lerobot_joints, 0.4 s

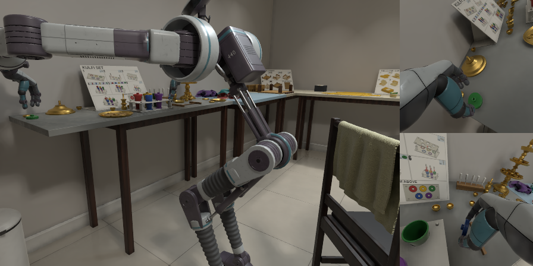R joints 147 69 -121 138 48 -77 121, 626 -266 885, 17 23 -96, 78 -62 -1, 31, tips 22 22 153, 22 91 155, 9 56 79. L joints 129 63 -99 73 120 -58 -47, 842 487 894, 1 -1 -100, -68 74 -2, 60, tips 21 -18 153, 34 -98 155, 9 -98 155. Torso joints 322. Base. Camera -550 932 1047, 60 -77 -24, -79 -61 0
{"right_j1.pos": 146.7, "right_j2.pos": 68.6, "right_j3.pos": -120.7, "right_j4.pos": 138.0, "right_j5.pos": 47.9, "right_j6.pos": -77.2, "right_j7.pos": 120.8, "right_grip.pos": 26, "right_thumb_x.pos": 21.9, "right_thumb_y.pos": 22.5, "right_thumb_z.pos": 153.0, "right_index_x.pos": 21.7, "right_index_y.pos": 91.4, "right_index_z.pos": 154.6, "right_middle_x.pos": 8.8, "right_middle_y.pos": 55.9, "right_middle_z.pos": 78.7, "left_j1.pos": 129.1, "left_j2.pos": 63.4, "left_j3.pos": -99.3, "left_j4.pos": 72.9, "left_j5.pos": 120.4, "left_j6.pos": -57.6, "left_j7.pos": -47.2, "left_grip.pos": 50, "left_thumb_x.pos": 21.3, "left_thumb_y.pos": -18.1, "left_thumb_z.pos": 153.2, "left_index_x.pos": 33.6, "left_index_y.pos": -97.9, "left_index_z.pos": 154.7, "left_middle_x.pos": 8.6, "left_middle_y.pos": -98.1, "left_middle_z.pos": 154.7, "t1.pos": 322.3, "forward.pos": 0.0, "left.pos": 0.0, "turn_left.pos": 0.0}

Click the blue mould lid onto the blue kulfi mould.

{"right_j1.pos": 140.9, "right_j2.pos": 77.4, "right_j3.pos": -119.2, "right_j4.pos": 135.6, "right_j5.pos": 35.9, "right_j6.pos": -56.2, "right_j7.pos": 124.5, "right_grip.pos": 13, "right_thumb_x.pos": 22.2, "right_thumb_y.pos": 29.0, "right_thumb_z.pos": 152.1, "right_index_x.pos": 23.0, "right_index_y.pos": 84.7, "right_index_z.pos": 153.6, "right_middle_x.pos": 8.9, "right_middle_y.pos": 55.9, "right_middle_z.pos": 78.6, "left_j1.pos": 129.1, "left_j2.pos": 63.4, "left_j3.pos": -99.3, "left_j4.pos": 72.8, "left_j5.pos": 120.5, "left_j6.pos": -57.6, "left_j7.pos": -47.2, "left_grip.pos": 50, "left_thumb_x.pos": 21.3, "left_thumb_y.pos": -17.6, "left_thumb_z.pos": 153.2, "left_index_x.pos": 33.6, "left_index_y.pos": -98.1, "left_index_z.pos": 154.7, "left_middle_x.pos": 8.6, "left_middle_y.pos": -98.2, "left_middle_z.pos": 154.6, "t1.pos": 322.5, "forward.pos": 0.1, "left.pos": 0.1, "turn_left.pos": 0.0}
